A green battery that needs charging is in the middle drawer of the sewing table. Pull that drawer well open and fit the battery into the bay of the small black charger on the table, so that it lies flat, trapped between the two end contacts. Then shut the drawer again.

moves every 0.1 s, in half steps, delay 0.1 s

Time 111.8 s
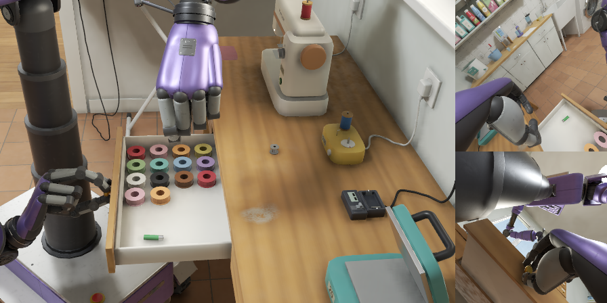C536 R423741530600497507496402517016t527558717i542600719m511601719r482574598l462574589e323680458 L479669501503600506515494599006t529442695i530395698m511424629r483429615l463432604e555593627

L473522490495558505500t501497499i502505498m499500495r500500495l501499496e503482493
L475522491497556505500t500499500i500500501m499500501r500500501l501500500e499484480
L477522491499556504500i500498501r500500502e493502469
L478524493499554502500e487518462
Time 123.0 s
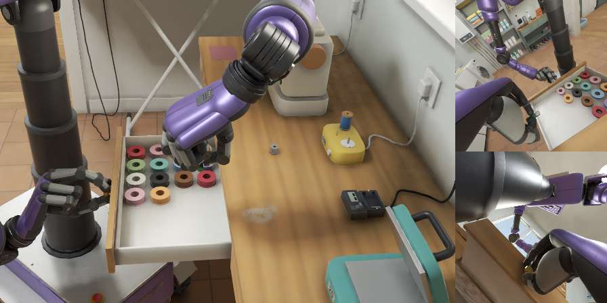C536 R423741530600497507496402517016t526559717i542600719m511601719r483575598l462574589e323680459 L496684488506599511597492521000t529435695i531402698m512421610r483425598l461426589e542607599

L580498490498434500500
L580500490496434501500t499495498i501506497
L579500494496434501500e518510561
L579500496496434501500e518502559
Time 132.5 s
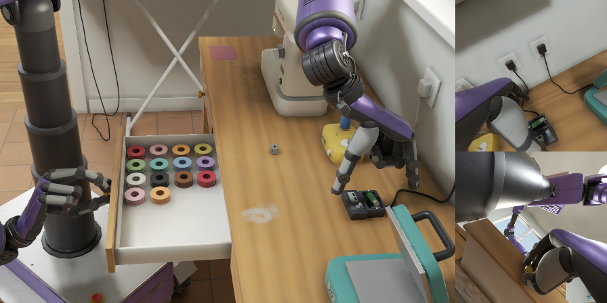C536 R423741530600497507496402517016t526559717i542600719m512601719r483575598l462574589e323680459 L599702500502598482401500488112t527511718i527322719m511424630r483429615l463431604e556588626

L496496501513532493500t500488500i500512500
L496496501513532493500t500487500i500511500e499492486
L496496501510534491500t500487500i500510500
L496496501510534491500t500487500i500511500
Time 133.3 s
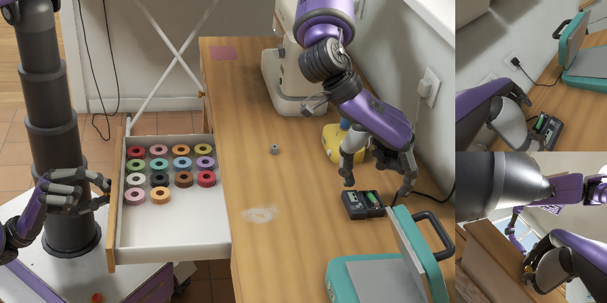C536 R423741530600497507496402517016t526559717i542600719m512601719r483575598l462574589e323680459 L599702501511599499409510540065t527479718i527352720m511424630r483429616l463431604e558581629

L493500504507534488500t500491500i500511500
L495500503505532486500t500502500i500501500e500498500
L495498503503532487500t500494499i500507499m500500498r500500498l500500498
L493498506503534487500t500499500i500504500m500500501r499500500l501500500
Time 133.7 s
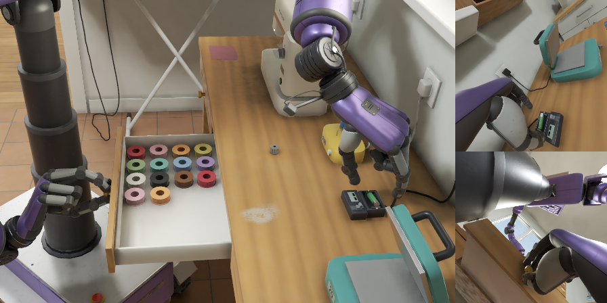C536 R423741530600497507496402517016t526559717i542600719m512601719r483575598l462574589e323680459 L598702501523597501427517566054t527473718i527362720m511424629r483430615l463431604e559578634

L494502508503534487500t500496500i500505500m500500501r500500501l500500501
L493502506503532487500t500494500i500506500m500500499r499500500l501500500
L493500506501532487500t500484498i501516498m500501494r500500495l501499496e500506510
L494500508499534488500t500498500i500504500m500501500r500500499l501500500e501506512
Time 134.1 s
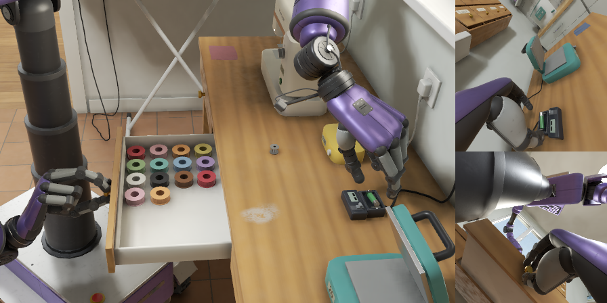C536 R423741530600497507496402517016t526559717i542600719m512601719r483575598l462574589e323680459 L598702501533594498446521581043t527466717i527370719m511424629r482430615l463431604e559578639

L494500510499532488500t499505500i499495500m500500503r500500502
L496502509499530488500t500509501l500501503
L497500507497528488500
L496500507496524491500
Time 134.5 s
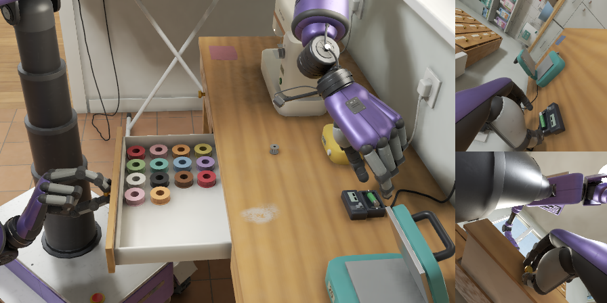C536 R423741530600497507496402517016t526559717i542600719m512601719r483575598l462574589e323680459 L598702502541590489470525592045t526467717i526369719m511424630r482430616l463432604e560577646

L496502507496522493500t500501500
L495502505497518495500
L499500506497514495500
L499498504498508499500
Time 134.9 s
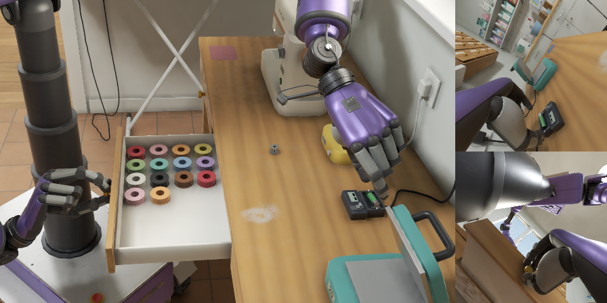C536 R423741530600497507496402517016t526559717i542600719m512601719r483575598l462574589e323680459 L597702502545587481487528595046t526468717i526368719m511424630r482430616l462432604e560581653

L499500502498502500500
hold
L499498502
hold
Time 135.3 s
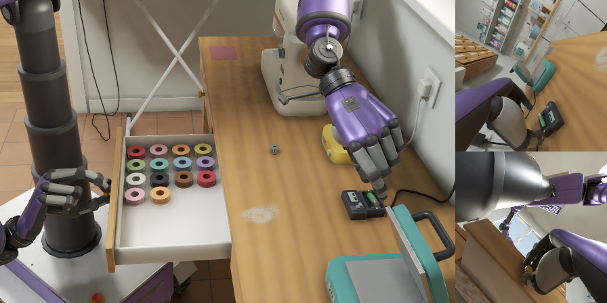C536 R423741530600497507496402517016t526559717i542600719m512601719r483575598l462574589e323680459 L597703502545587479489529595046t526468717i526368719m511424630r482430616l462432604e559582655

hold
hold
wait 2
L500508502e499510471
L500518500
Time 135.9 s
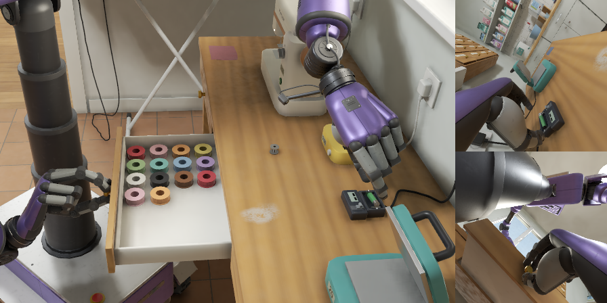C536 R423741530600497507496402517016t526559717i542600719m512601719r483575598l462574589e323680459 L598703502545587479489529595046t526468717i526368719m511424630r482430616l462432604e559582655

L500524500
L496522501
L496518501
L496512501
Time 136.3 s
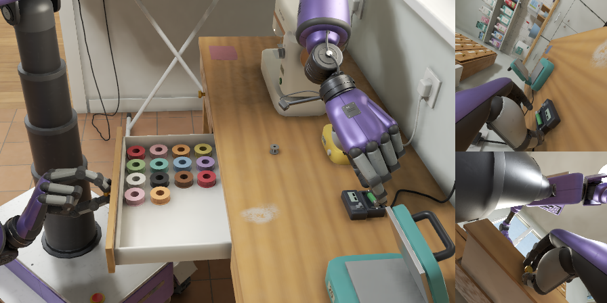C536 R423741530600497507496402517016t526559717i542600719m512601719r483575598l462574589e323680459 L598707502544587479489528595046t526468717i526368719m511424630r482430616l462432604e559585654

L499506502
L499504502
hold
hold
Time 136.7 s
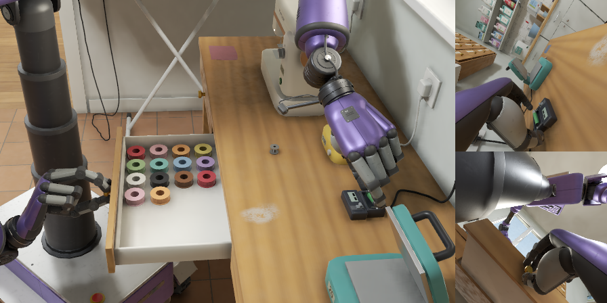C536 R423741530600497507496402517016t526559717i542600719m512601719r483575598l462574589e323680459 L598710502545587479489529595046t526468717i526368719m511424630r482430616l462432604e559588654

hold
hold
L497498503t500489500i500508500
Lt500486500i500511500
Lt500493500i500511500
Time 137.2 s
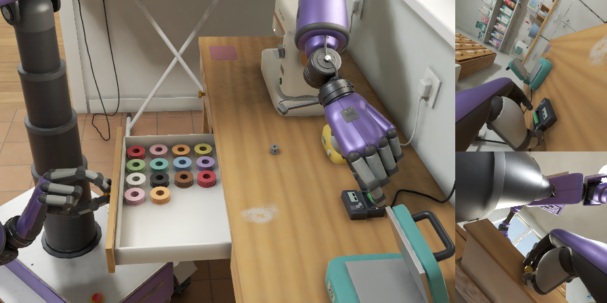C536 R423741530600497507496402517016t526559717i542600719m512601719r483575598l462574589e323680459 L598710502545587479489529595043t527466717i526370719m511424630r482430616l462432604e559588654

Rt501528490i497487495m499489495 L499496502t500499500i500499500
Lt500495499i501504499m500500497r500500497l501499498
Lt500488498i501509498m500501494r500500495l501499495
Lt501485497i501514497r500500495
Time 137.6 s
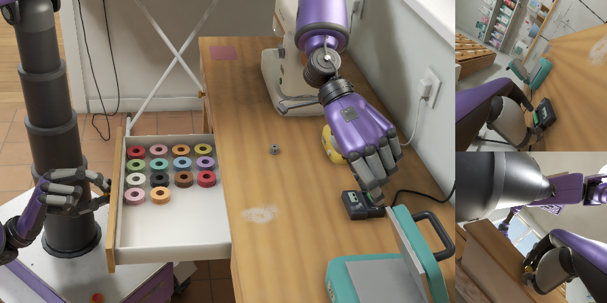C536 R423741530600497507496402517016t526559717i542600719m511601719r483575598l462574589e323680459 L598710502545587479489529595034t526460718i527375719m511424628r482430614l463431603e558588654

L498498500502500500500m500500494r500500495l501499496
L497500497506500501500t501484497i502515497m500500494r500499495l501499496
L497502497513500501500m500500494r500499495l501499496
L497502497513500501500m500500495r500499495l501499496
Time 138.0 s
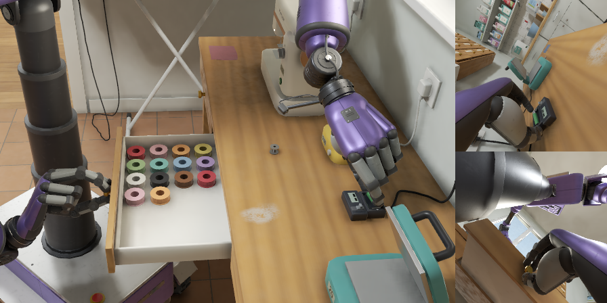C536 R423741530600497507496402517016t526559717i542600719m511601719r483575598l462574589e323680459 L598710502544588481489526596029t527457717i527378718m511424620r483429607l463430597e559586653

L498500499511500502500m500500495r500499495l500499496
R498498500 L499500502508500500500t501488498i501511499m500500495r500499495l500499496
L499500502506500501500i501511498m500499495r499499496l500499496
Lt500489498i501513498m500498497r499498497l500499497
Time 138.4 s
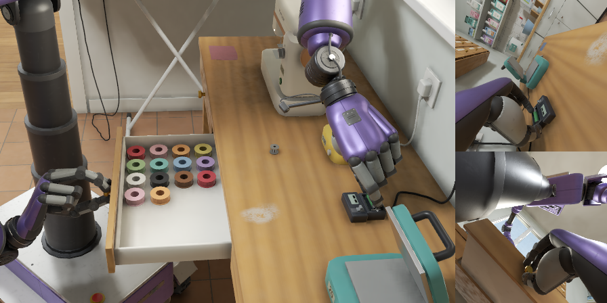C536 R423741530600497507496402517016t526559716i542600719m511601719r483575598l462574589e323680459 L598710502544589486489520597022t527451717i527382719m511424613r483429601l462428592e560580646

Lt500489498m500498498r499498498l500499498
Lt499491498i501510498m500498498r500497498
Lt499493499i501508499
Lt500496499i501505499
L500498502t500498500i500502500m500501501r500501500
L500494502t500501500i500499500
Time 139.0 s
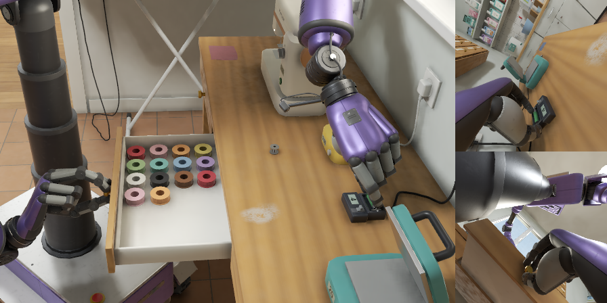C536 R423741530600497507496402517016t526559717i542600719m511601719r483575598l462574589e323680459 L598710502544589487489520597024t527452717i526382719m511421609r483426598l462427589e560579645

L498492500t500502500i500498500
L496488501t500503500i500497500
L496476501502500500500t500504500i500496500e500478465
L496460499t500511500i500491500m500501509r499500506l501503506
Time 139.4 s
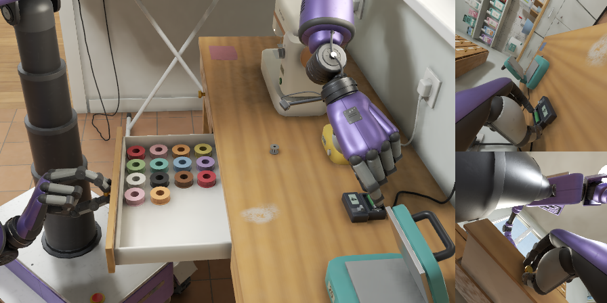C536 R423741530600497507496402517016t526559716i542600719m511601719r483575598l462574589e323680459 L598709502544589487489519598028t527454717i526379719m511422610r483427599l462427589e560577645

L486444493t500510500m500503512r500502507l500502505
L478436485t500508500m500502513r500502512l501503510
L465436475i500498500m500500510
L458442469r500501508l501500505
